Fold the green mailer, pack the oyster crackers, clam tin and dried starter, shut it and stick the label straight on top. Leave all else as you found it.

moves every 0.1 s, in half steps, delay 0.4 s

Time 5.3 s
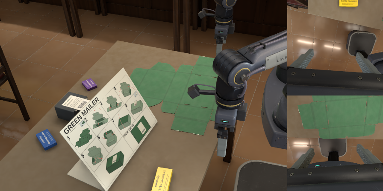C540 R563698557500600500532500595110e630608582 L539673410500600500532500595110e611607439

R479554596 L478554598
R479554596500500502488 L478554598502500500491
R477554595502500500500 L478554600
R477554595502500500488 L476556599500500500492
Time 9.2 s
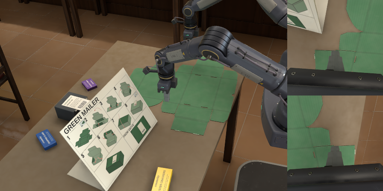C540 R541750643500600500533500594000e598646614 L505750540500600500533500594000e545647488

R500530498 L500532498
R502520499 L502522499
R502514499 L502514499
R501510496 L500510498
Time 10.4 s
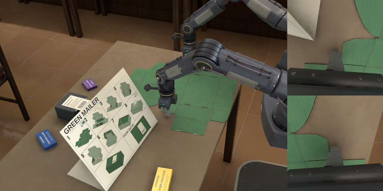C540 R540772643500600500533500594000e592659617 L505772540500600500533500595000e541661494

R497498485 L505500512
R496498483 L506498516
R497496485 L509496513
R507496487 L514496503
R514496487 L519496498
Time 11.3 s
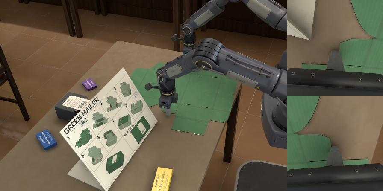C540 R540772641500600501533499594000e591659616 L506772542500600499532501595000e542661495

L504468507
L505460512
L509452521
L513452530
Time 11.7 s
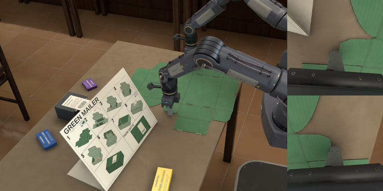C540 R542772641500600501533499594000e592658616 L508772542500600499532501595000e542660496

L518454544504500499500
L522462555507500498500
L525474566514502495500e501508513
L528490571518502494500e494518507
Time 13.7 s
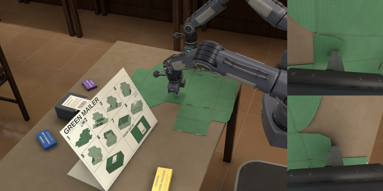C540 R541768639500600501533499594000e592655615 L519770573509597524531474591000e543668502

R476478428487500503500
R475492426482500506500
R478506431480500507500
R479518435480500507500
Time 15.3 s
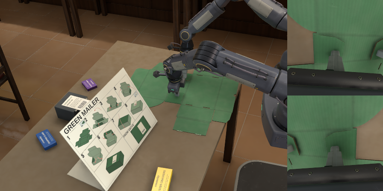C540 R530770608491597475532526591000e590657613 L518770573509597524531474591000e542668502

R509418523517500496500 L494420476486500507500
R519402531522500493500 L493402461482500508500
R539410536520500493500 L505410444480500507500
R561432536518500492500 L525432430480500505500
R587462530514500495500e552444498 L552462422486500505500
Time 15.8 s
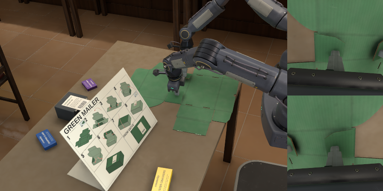C540 R531766609492597478532523592000e591654612 L518766573508597521532477592000e544664502

R607488518507500498500 L570488416491500502500
R614502513505500497500 L578502416496500501500e521446458
R614504513 L580504417496500501500e523450458
R612504513502500499500 L580506417496500501500
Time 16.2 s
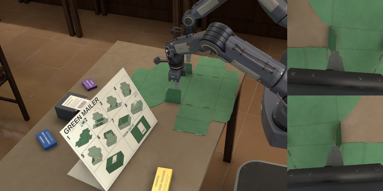C540 R538748617497600492533508594000e597638606 L519749562503600508532491594000e549648499

R612504513502500499500 L580504417
R612504513505500497500 L580504419496500501500
R608504512 L575504420
R594504511502500499500 L566504432496500499500
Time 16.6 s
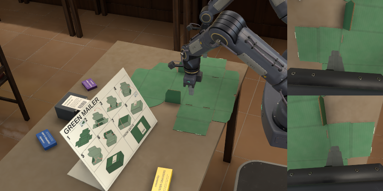C540 R561748620498600497533504594000e610628608 L535748545501600504532496595000e555634490

R570502507502500499500 L550502448
R538502503 L527502472498500500500
R515500499 L509500488
hold
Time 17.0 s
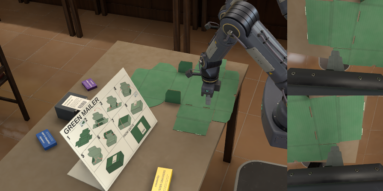C540 R584749623499600499533501594000e622623608 L551749528500600501532499595000e562625485

hold
L502500499
hold
R500510498 L502512499
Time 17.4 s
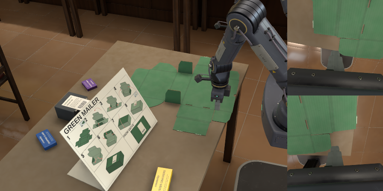C540 R593749625500600500533500594000e626621608 L558749521500600500532500595000e565622484

R500532498 L500532498
R500556498 L500556498500502500500
R500574498 L500576498
R502574499 L502576499
R502560499 L502562499
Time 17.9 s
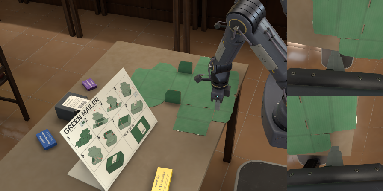C540 R593750624500600500533500594000e625621609 L558750521500600500532500595000e565623485

R500542498 L502542499501500502500
R501528496 L500530498
R501518496 L500518498
R501510496 L500512500
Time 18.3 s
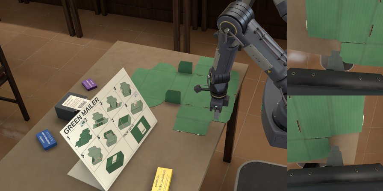C540 R593764624500600500533500594000e615631614 L558764521501600500533500594000e561632496

R499506494 L503508503
R497500489 L504502507
R497498487500498500500 L507500514
R498496491 L510498519
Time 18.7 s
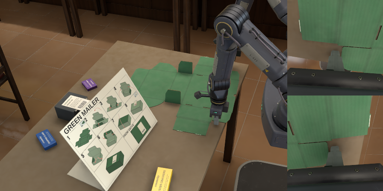C540 R593771624500600500533500594000e610637617 L558772522500600500533500594000e560637503

R501496496 L508492516
L504484509
L502474507e496484474
L504466507
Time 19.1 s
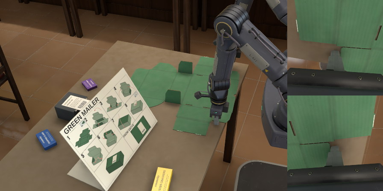C540 R593772623500600500533500594000e609637616 L558772523500600500533500594000e560637505

L507458514
L511454523
L514452536
L517456549504502499500
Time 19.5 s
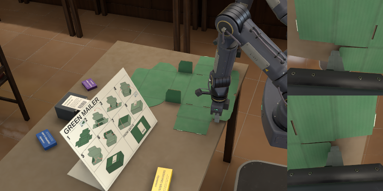C540 R593772623500600501533499595000e609637615 L559770525500600499533501594000e561636504

L522468561511502497500
L525484568518500494500
L525500566520500495500
L525510566520500493500
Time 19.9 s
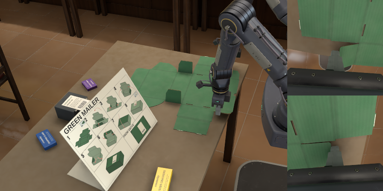C540 R593772623500600501533499595000e608637615 L560761528500600499533501595000e563630499

L524526561520500493500
L522540555522500493500
L518548544518500494500
L511548530512500495500
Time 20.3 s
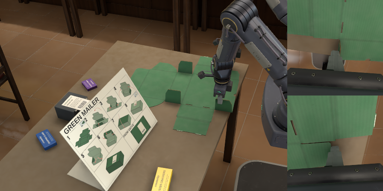C540 R593772623500600500532500595000e608637615 L565757541503600508533492594000e564629499

R501498494 L508540516507500498500
R500498492 L505526505
R498494489 L504514501
R498486491 L500508500
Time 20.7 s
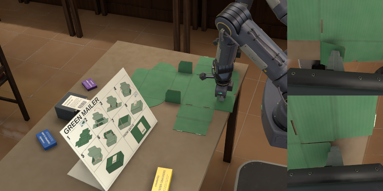C540 R593772623500600500532500595000e609637616 L569764553507597521532477592000e561637505

R498474489
R497464487
R495458478
R491456469
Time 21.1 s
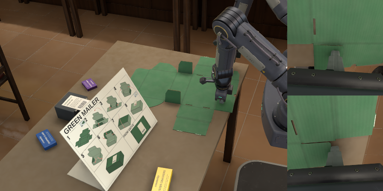C540 R593772622500600500533500595000e608636615 L570770556508597524532474591000e560642509

R488456458498500501500
R482458446496500501500
R479470435491500504500
R477486426484500506500
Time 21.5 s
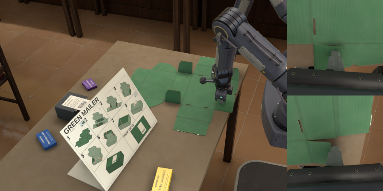C540 R592765621500600501533499595000e611631612 L570770556508597524532475591000e560642509

R476500428482500508500
R477512433480500507500
R479526435478500507500
R481540442480500507500
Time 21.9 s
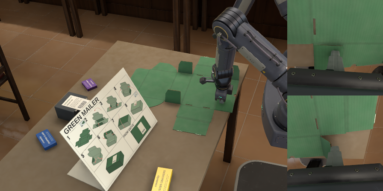C540 R589756612500600499533501594000e615624605 L570770556508597524532474591000e560642509

R485546453482500506500
R490548467488500505500
R495540480
R498528489498500501500
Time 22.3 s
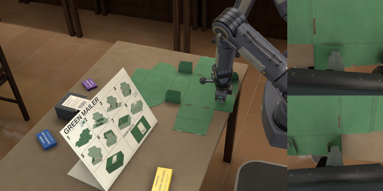C540 R584759598495599485532516593000e614627609 L570770556509597524532474591000e559642509

R499516496
hold
R500506498
hold
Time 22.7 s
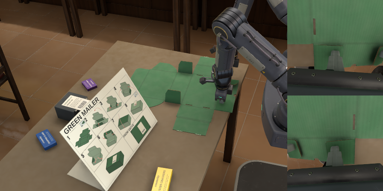C540 R582769590491597476532525591000e608637616 L570770556509597524532474591000e560642509

R502494500502500499500 L500496498498500501500
R503470505507500498500 L499472494495500503500
R507438514511500497500 L496440483491500504500
R512412526517500496500 L492412467484500506500e519438447
R514408543520500493500 L482406455480502507500
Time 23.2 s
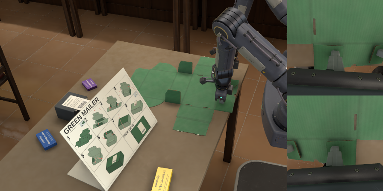C540 R582770590491597476532526591000e608639617 L570770556509597524532474591000e559642509

R510416562520500493500 L467416441480500507500
R503442581516500494500 L449444432482500506500
R495476598512500495500 L434476426489500503500
R488498610 L422498421493500502500
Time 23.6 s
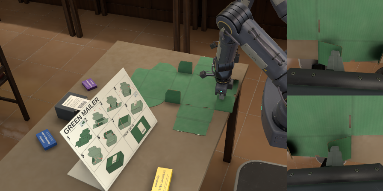C540 R583759594494598483532518593000e613627608 L569759553506598517532482593000e563633503

R486506610504500499500 L420506421496500501500
R488504606504500499500 L422504421496500501500
R488504608506500499500 L421504419496500501500
R486504610504500499500 L419504420495500503500
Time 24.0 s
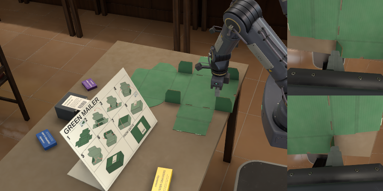C540 R583747610498600494533506594000e621620603 L559747539502600506533494594000e564625490

R486504608504500499500 L420506421
R489502594504500499500 L430504432498500501500
R492502576 L444504443498500501500e483516461
R494502552 L462502460
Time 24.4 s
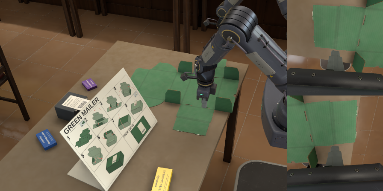C540 R580748633499600497533503594000e621626611 L542748523501600503533497594000e558627477

R498500524502500500500 L484500482
L499498496
hold
hold
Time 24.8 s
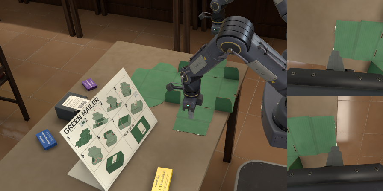C540 R577749653500600499533501594000e619633618 L527749509500600501533499594000e555629468

hold
hold
L502500500
hold
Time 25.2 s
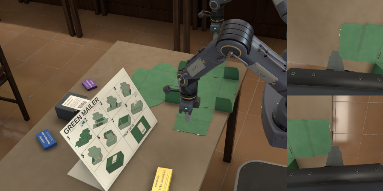C540 R577749656500600500533500594000e619634620 L525749507500600500534500594000e554630466

L502500499
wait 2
R500520498 L500522498
R500546498 L500546500
R500570498 L500568500498498500500
R500578498 L500576500
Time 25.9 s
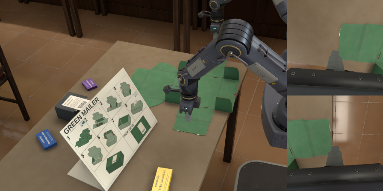C540 R577749656500600500533500594000e618634619 L525749507500600500534500594000e554630466

R503570497 L500570498
R503552497502500500500 L502552499
R503534497 L502534499
R500524498 L502524500
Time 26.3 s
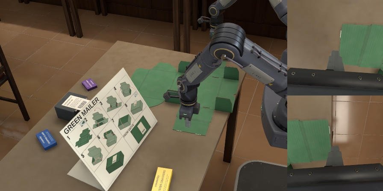C540 R577760656500600500533500594000e615639622 L525760507500600500533500594000e550635470

R500516498 L500516500
R500510498 L502510500
R500502492 L503504503
R499498487 L504500509
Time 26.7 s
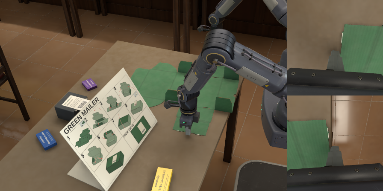C540 R577770656500600500533500594000e611647625 L525770507500600499533500595000e545642475

R498498489 L507498514
L508496516
R499498496 L507486512
L506472510
